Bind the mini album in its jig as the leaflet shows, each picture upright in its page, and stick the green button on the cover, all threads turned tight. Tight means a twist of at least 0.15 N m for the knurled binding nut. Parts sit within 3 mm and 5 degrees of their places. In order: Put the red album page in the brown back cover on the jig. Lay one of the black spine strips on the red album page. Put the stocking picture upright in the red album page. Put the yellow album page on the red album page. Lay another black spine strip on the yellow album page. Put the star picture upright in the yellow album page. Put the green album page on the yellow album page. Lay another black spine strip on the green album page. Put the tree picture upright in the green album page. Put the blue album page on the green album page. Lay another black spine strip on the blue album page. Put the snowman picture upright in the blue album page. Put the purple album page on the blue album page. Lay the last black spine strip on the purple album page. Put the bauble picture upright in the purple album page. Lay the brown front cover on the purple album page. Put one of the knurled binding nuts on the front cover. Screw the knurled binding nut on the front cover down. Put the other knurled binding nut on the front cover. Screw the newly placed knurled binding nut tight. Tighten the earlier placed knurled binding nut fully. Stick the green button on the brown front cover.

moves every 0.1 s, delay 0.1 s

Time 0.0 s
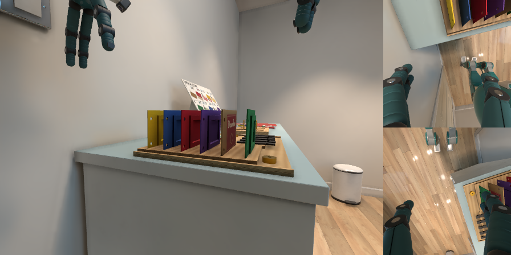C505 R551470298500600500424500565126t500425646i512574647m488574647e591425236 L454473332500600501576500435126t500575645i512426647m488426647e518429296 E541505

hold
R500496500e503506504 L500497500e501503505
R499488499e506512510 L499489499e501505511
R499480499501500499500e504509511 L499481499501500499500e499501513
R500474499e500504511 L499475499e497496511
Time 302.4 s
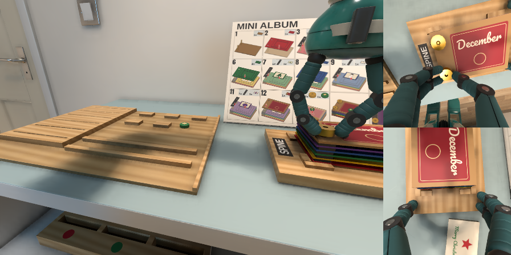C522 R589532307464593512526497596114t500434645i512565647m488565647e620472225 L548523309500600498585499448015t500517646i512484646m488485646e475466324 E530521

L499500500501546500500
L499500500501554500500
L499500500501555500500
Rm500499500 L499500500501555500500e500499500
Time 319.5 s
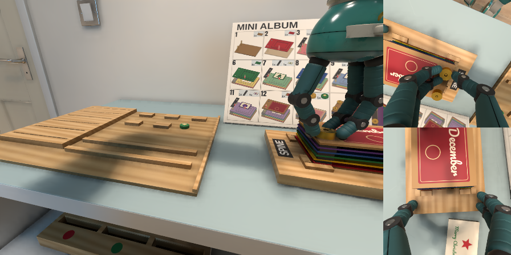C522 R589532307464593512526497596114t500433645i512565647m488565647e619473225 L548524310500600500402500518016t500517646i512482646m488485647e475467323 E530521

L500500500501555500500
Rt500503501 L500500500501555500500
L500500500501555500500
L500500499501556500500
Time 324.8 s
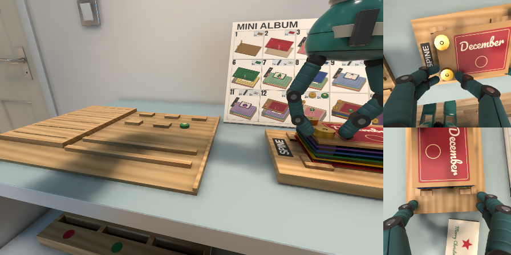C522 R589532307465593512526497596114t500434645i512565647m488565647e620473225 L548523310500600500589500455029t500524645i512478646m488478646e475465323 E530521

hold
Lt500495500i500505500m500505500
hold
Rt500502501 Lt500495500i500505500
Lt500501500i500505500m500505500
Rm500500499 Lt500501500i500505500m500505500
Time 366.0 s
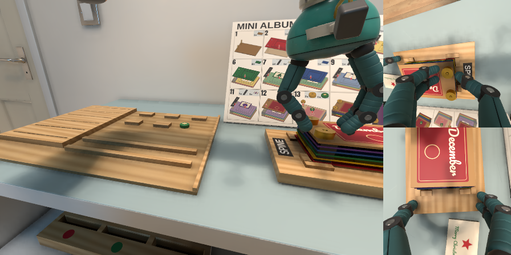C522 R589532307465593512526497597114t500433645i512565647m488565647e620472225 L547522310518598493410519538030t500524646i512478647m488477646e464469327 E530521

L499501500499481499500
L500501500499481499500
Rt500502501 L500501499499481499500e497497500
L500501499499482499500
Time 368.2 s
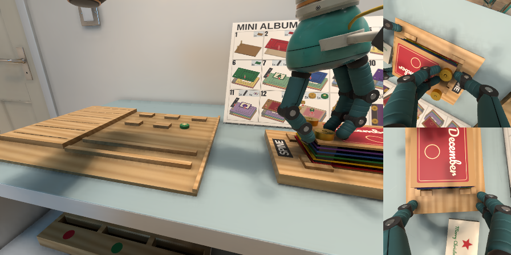C522 R589532307464593512526497596114t500434645i512565647m488565647e620473225 L547525310522597501403522493022t500520646i512481647m488481647e462470327 E530521

Lt500495500i500505500m500505500
Rm500499500 Lt500494500i500506500m500506500
Rt500503501 Lt500493499i500507499m500507499
Lt500492499i500508499m500508499
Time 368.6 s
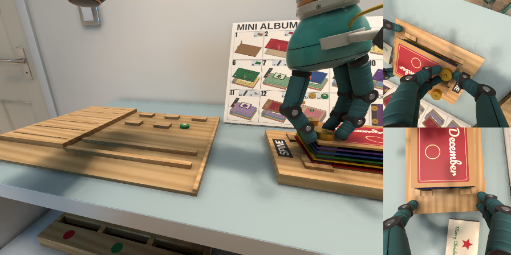C522 R589532306464593512526497596114t500434645i512565647m488565646e620473225 L547524310522597501403522493020t500519647i512482649m488483648e462470327 E530521

L501502501500500500500t500491498i500509498m500509498
Lt500490498i500510498m500509498
Li500510498m500510498
Li500511498m500510498
Rt500503502 Lt500489498m500511498
Li500512498m500511498
Lt500488497i500513497m500512497
Rt500503501 Lt500487497
Rt500503500
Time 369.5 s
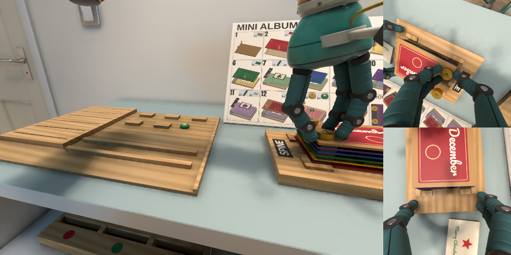C522 R589532306464593512526498597113t500434646i512565647m488565646e619473225 L547524310522597501403522494019t500519649i512483651m488484650e462469327 E530521

Lt500486497
Rt500502500 Lt500487495i500514495m500513495
Lt500477490i500522491m500520492
Lt500469484i500529487m500527488
L500504500t500466483i500530486m500528487
Lt500467483
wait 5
L501504500500503499500
Rt500502501 L501504501500508499500
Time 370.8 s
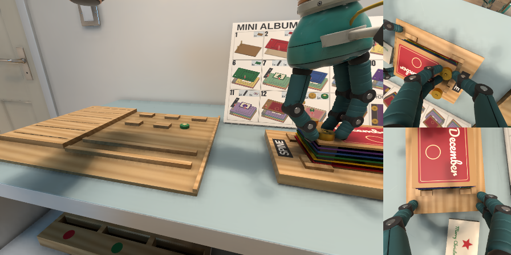C522 R589532307464593512526497597113t500434646i512565647m488565646e620473225 L547524310522598501403522494016t500517648i512483650m488484650e462469327 E530521

Rt500502500 L500504501500512500500
L500504501500514500500
Rt500501500 L501504501500515500500
L501504500500515499500
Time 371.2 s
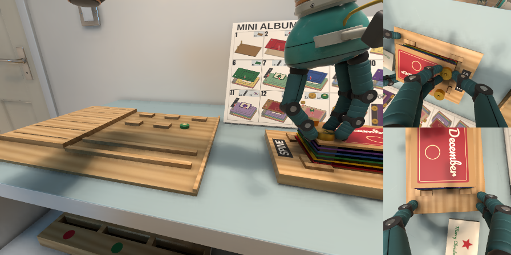C522 R589532307464593512526497597114t500434645i512565647m488565646e620473225 L547524310522598498403522508016t500517647i512483650m488484650e462470327 E530521

L501504500501516499500
Rt500502501 L501504500501516500500
L501504500500513500500
L500504499
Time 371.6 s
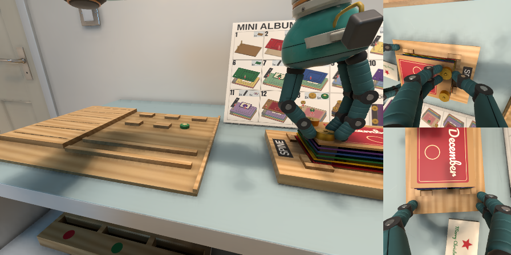C521 R585527308464593512526497597114t500433645i512565647m488565646e616468227 L543519312521598494407522529017t500517648i512483650m488484650e458466329 E530521

hold
hold
L500501499t500472486i500528487m500525488
L500498499t500485492i500515492m500513493
Lt500500497i500501495m500498496
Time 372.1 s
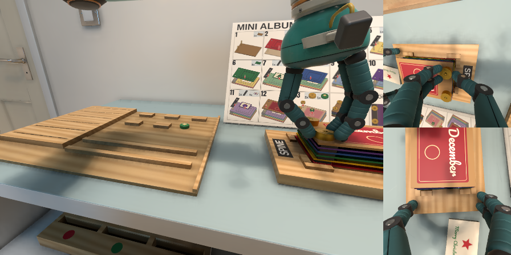C522 R589532307464593512526497597114t500433645i512565647m488565646e620473225 L547524310521597493408522532017t500517648i512482650m488484650e462471327 E530521

L501497499t500506498i500495496m500493497
Rt500503501 L500494499
L500492501500500500500t500506500i500495500
L502493506500495500500t500502500e500492501
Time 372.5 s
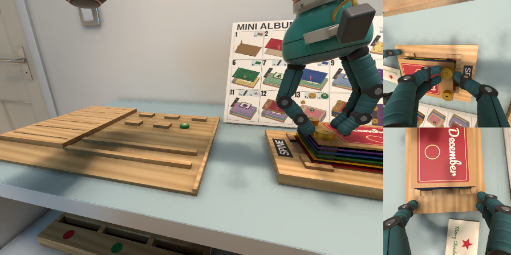C522 R589532307465593512526497596114t500433645i512565647m488565646e620473225 L547522310521597492408523533025t500522645i512480646m488480646e462470327 E530521

L504496511500491500500
L504500514499488500500
L505500516500486500500
L505501517500485500500
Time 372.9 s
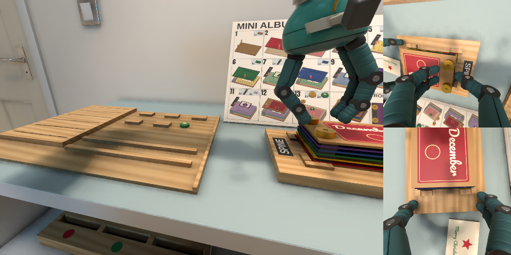C522 R589532307464593512526497597114t500434646i512565647m488565646e620472225 L548520314522597495405523522029t500524645i512478646m488478646e462467328 E530521

L505501516500486500500
L505501515500487500500
L504501513500489500500
L503501509500492500500
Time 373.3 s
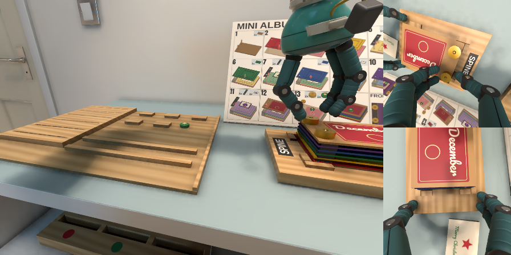C522 R589532307464593512526497597114t500434646i512565647m488565646e620472225 L550520322522597500403522499029t500524645i512478646m488477646e464467327 E530521

L502501505500495500500
L501500503
hold
hold
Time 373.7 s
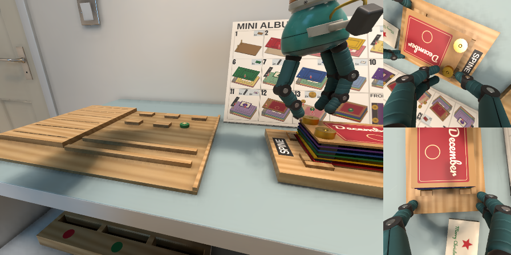C522 R589532307464593512526497597114t500434646i512565647m488565646e620472225 L551520324522597502403522493029t500524645i512478646m488477646e464467327 E530521

hold
L501505500
L501509501
L500511501
L500509502
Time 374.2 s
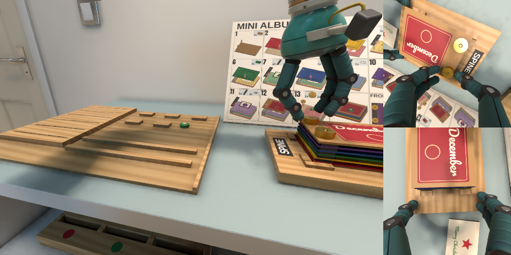C522 R589532307464593512526497597114t500434646i512565647m488565646e620472225 L551522324522597502403522493029t500524645i512478646m488477646e464468327 E530521

L501506501
hold
hold
hold
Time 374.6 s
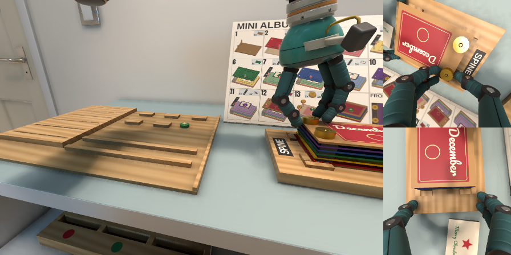C522 R589532307464593512526497597114t500434646i512565647m488565646e620472225 L551524324522597502403522493029t500524645i512478646m488477646e464469327 E530521

Lt500495500i500504500m500505500
hold
Rm500500501 Lt500495500i500504500
Lt500495500i500505500m500505500
Lt500495500m500505500
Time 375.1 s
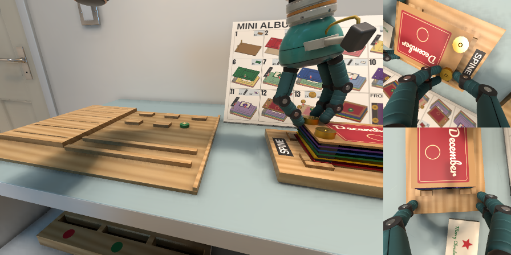C522 R589532307465593512526497597114t500434646i512565647m488565647e620472225 L551524324522597502403522493019t500518645i512482647m488482647e464469327 E530521

Lt500495500i500505500m500505500
Lt500495500i500506500m500505500
Lt500499500m500505500
Rm500499500 Lt500501500i500500499m500506500
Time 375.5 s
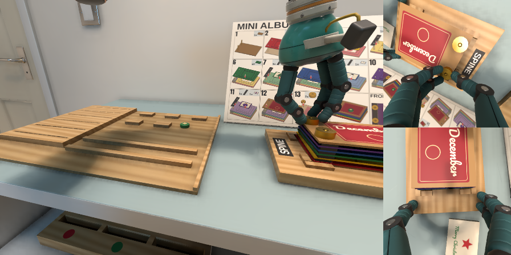C521 R585527308465593512526497597114t500434646i512565647m488565647e616468227 L547519326523597502403523493012t500515646i512486647m488487647e460464329 E530521

Lm500506500
Lt500498499i500502499m500502499
Rm500499500 Lt500489496i500509498m500506497
Lt500481492i500515495m500512493
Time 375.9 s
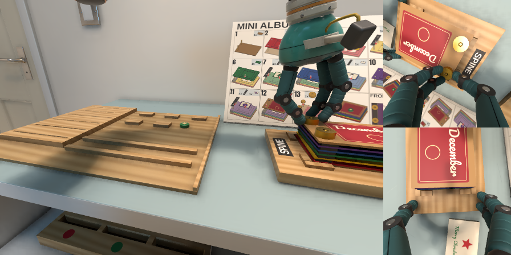C522 R589532307465593512526497597114t500434646i512565647m488565647e620472225 L551524324523597502403523493013t500517646i512485646m488490647e464469327 E530521

Rm500499500 Lt500476489i500519493m500518492
Rm500499499
Lt500481491
Lm500518491
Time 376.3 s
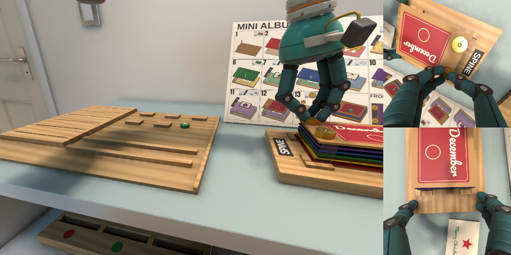C521 R585527308465593512526497597113t500434646i512565647m488564646e616468227 L547518326523597502403523493004t500509642i512487647m488489647e460464329 E530521

Rm500501500
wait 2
Rt500501500 L502506501500504500500
L502506501500510500500
L502506501500513500500
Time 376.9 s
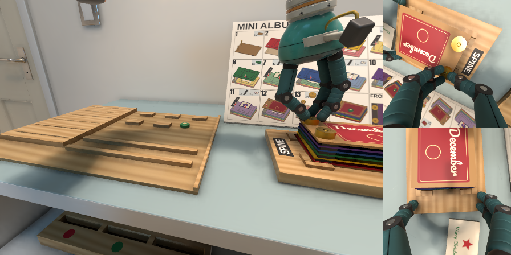C521 R585527308464593512526497597113t500434645i512565647m488565646e616468227 L547518326522597500403522500004t500509642i512486647m488489647e460464329 E530521

L502506501500515500500
L502506501500516500500
L502506501500516500500e501501499
L502506500500515500500
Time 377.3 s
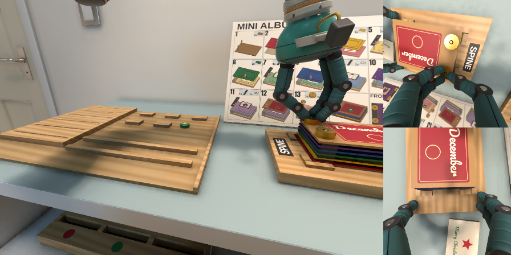C521 R585527308465593512526497597113t500434645i512565647m488565646e616468227 L547518327522597495405522521004t500509642i512486647m488489647e461464329 E530521

L502506500500515500500
L502507500499512500500
L501507500500507500500
Rt500501501
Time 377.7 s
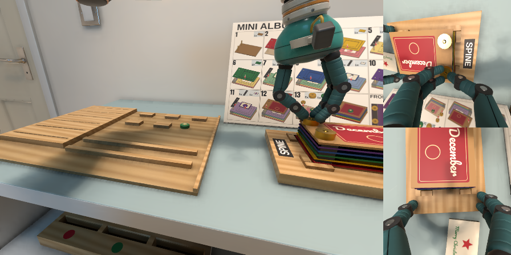C521 R585527308465593512526497597114t500434645i512565647m488565646e616468227 L547518327521597492409522536004t500509642i512486647m488489647e461465328 E530521

hold
hold
L501503499t500487494i500517492m500516492
L501500499t500498499i500507496m500506496
Lt500510503i500496499m500493499
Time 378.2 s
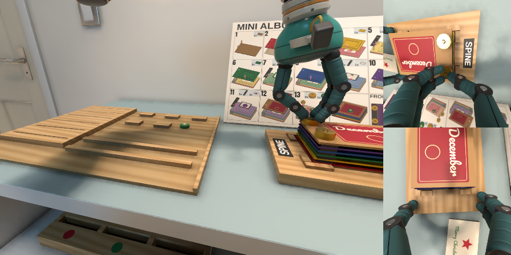C521 R585527309464593512526497597114t500434646i512565647m488565646e616468227 L547518327521598492409522536004t500509642i512486647m488489647e461465328 E530521

L501500499t500515503i500491499m500489499
L501500499499499500500t500517504i500490500m500487500
L501501500499496500500t500514503i500494501m500493501
L501500501500492499500t500504501
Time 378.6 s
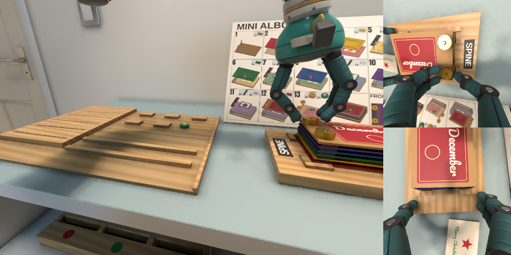C522 R589532307464593512526497597114t500433646i512565647m488565646e620473225 L551523324521598492409522534031t500525646i512478646m488477646e465469327 E530521

L500500500500489499500t500499500
L500501500500487500500
L500501500500485500500
L500501499500484500500t500499500
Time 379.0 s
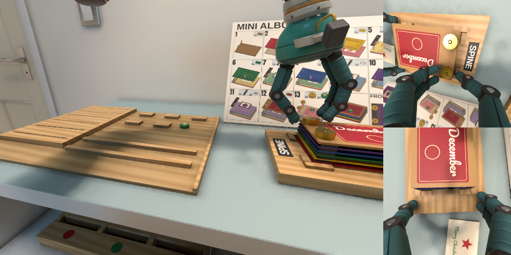C522 R589532307464593512526497597114t500433646i512565647m488565646e620473225 L551523324522597497404523516030t500525646i512477647m488477647e464469327 E530521

L500501500499485500500
Rt500502500 L500501500499486500500
L500501500500488500500e500496500
L501501500500491500500
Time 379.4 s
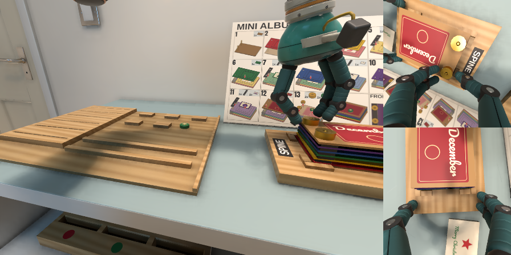C522 R589532307464593512526497597114t500433645i512565647m488565646e620473225 L551523324523597501403523495030t500524646i512477647m488477647e464469327 E530521

L501501500500495500500
L500501499500498500500
hold
hold
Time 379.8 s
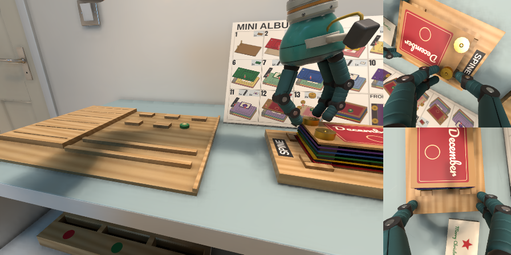C522 R589532307464593512526497597114t500433645i512565647m488565646e620473225 L551523324523597502403523490030t500524646i512477647m488477647e464468327 E530521

Rt500503501
hold
L501502500
L501504500
L500505499
L500505499
hold
